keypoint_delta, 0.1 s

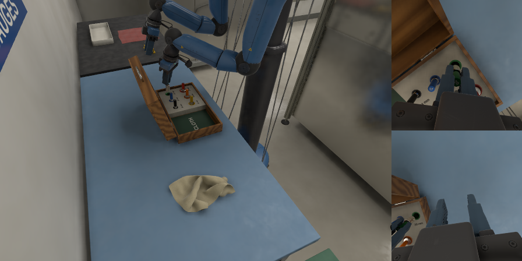R -244 490 1089, -32 94 -10, -30 0 95, 36. L -146 578 949, -24 97 10, 41 0 91, 13. Base. Camera 691, -1 69 72, 100 1 0

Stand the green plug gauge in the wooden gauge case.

R500500500 L500505500495500488505500512 B500500500
